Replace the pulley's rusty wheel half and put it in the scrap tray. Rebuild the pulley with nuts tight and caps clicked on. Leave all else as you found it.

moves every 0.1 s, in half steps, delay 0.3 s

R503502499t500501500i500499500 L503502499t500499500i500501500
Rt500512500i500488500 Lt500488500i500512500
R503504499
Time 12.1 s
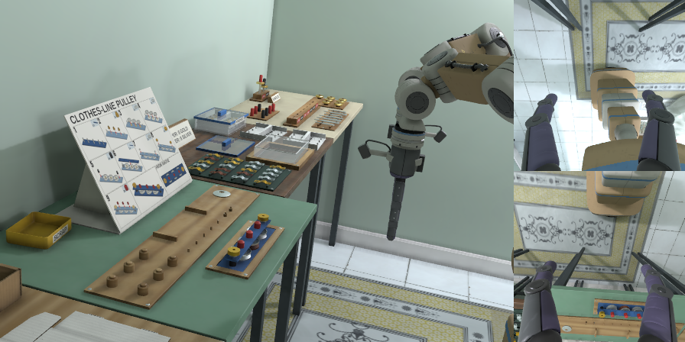C518 R591612588500600500474500403126t500426646i500574647e637535619 L574609524500600500526500597126t500575646i500426647e601533474

Rt500510499i500490499 L503504499t500490500i500511500
Rt500507499i500490499 Lt500493500i500511500
Rt500506500i500489500 Lt500494500i500511500
Rt500506500i500488500 Lt500495500i500511500
Rt500506500i500488500 Lt500494500i500511500
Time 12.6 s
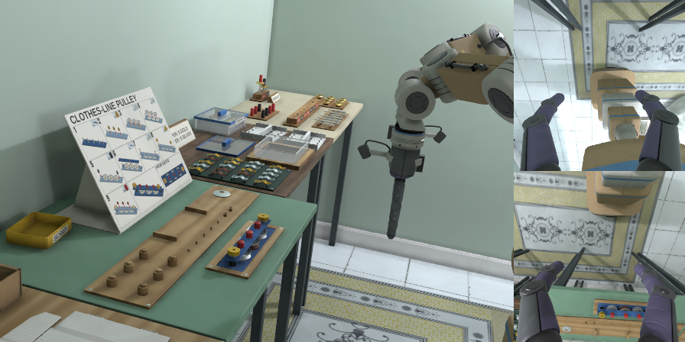C518 R591613588500600500474500403107t500438646i500561647e637535619 L574609524500600500526500597108t500562646i500438647e601533474

Rt500507500i500488500 Lt500493500i500511500
Rt500508500i500488500 Lt500492500i500511500
R504504500t500508500i500488500 L504502500t500492500i500511500
Rt500508500i500488500 Lt500492500i500512500
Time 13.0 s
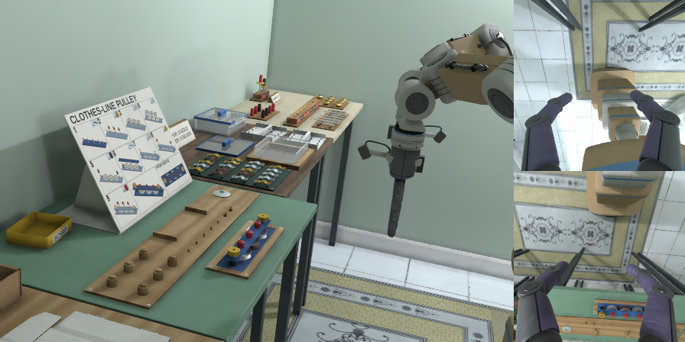C518 R591613588500600500474500403085t500446646i500548647e637535619 L574609524500600500526500597087t500555647i500451647e601533474

R504502500t500508500i500488500 Lt500492500i500512500
Rt500509500i500488500 Lt500492500i500513500
Rt500512500i500495500 Lt500489500i500507500
Rt500512500i500495500 Lt500488500i500506500
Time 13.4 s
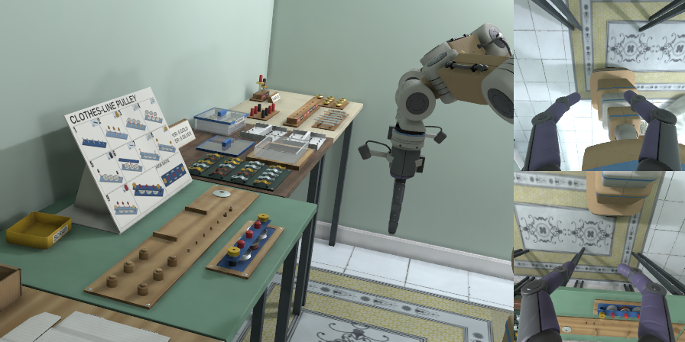C518 R591613588500600500474500403061t500456646i500534647e637535620 L575609524500600500526500597064t500545647i500465647e601533474

Rt500512500i500497500 Lt500487500i500504500
Rt500504499i500492498 Lt500495499i500508498 B501500500
Rt500518494i500471488 Lt500481493i500529487 B504501499
Rt500505499i500493498 Lt500493498i500509497 B508503497
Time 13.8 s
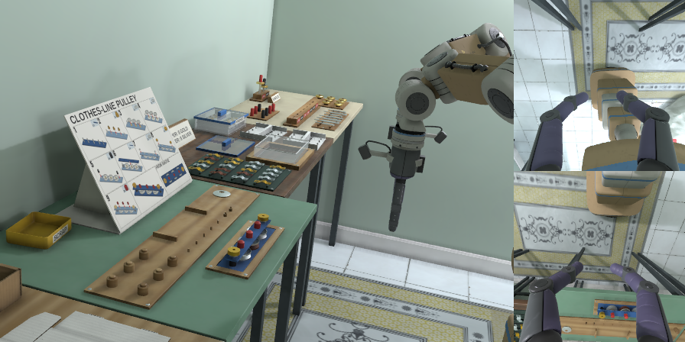C518 R591613588500600500474500403038t500469646i500524647e637535620 L575609524500600500526500597040t500532647i500476647e601533474

Rt500520493i500477489 L501504498t500482494i500520491 B513504495
Rt500495503i500516506 Lt500506503i500484506 B517505494
B522506493
Rt500490504 B525508492
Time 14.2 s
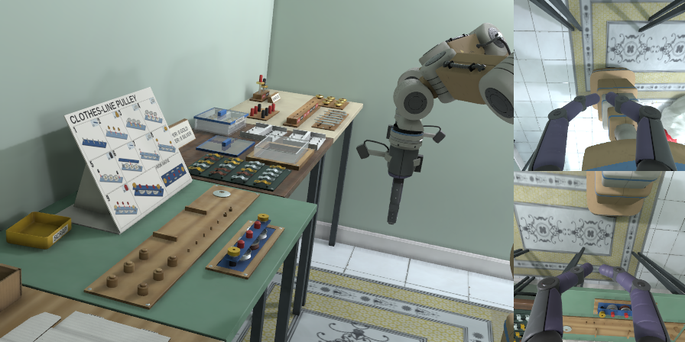C518 R590613589500600500474500404005t500484643i500505641e636535620 L573609524500600500526500596004t500516643i500495640e598533475

B528509490
Lt500501501i500497501 B533510489
B536510488
B538511487
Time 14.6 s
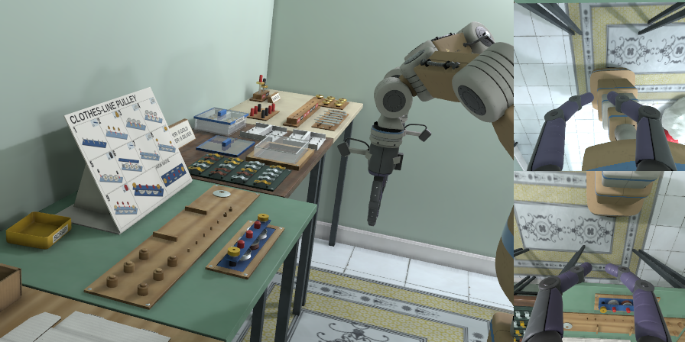C518 R582613590500600500472500404022t500480646i500518646e628535620 L563610526501600500528500596022t500521645i500482646e588533476

B541512486
B543513486
B545513485
B545513485
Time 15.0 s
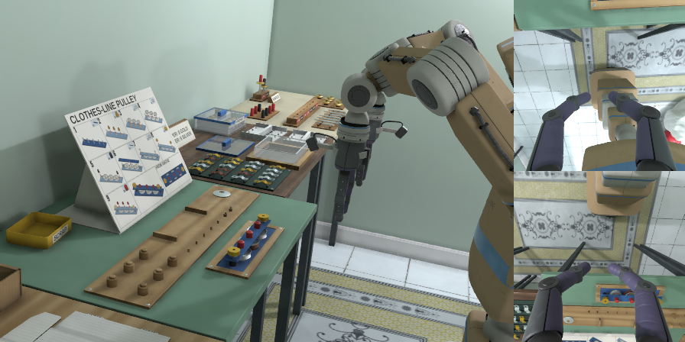C518 R568613593500600500468500405026t500478646i500521647e616535622 L548610530500600500532500595026t500522646i500479647e570533479

B547514484
B547514484
B547513484
B547513484
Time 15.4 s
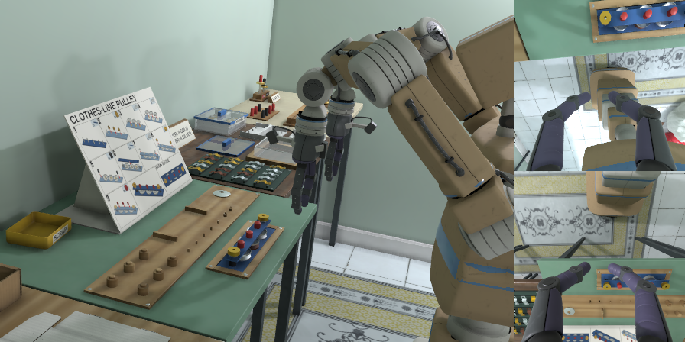C518 R551613598500600500464500407026t500478646i500521647e600535624 L528610535500600500536500593026t500522646i500479647e548533483

B545513485
B544513486
B542513486
B540512486
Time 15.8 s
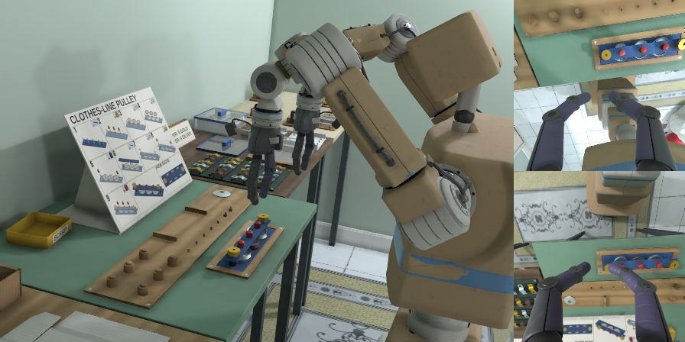C518 R533613604500600500460500409026t500478646i500521647e584535628 L507610542501600500541500591026t500522646i500479647e525533489

B538511487
B534510489
B532510489
B529509490
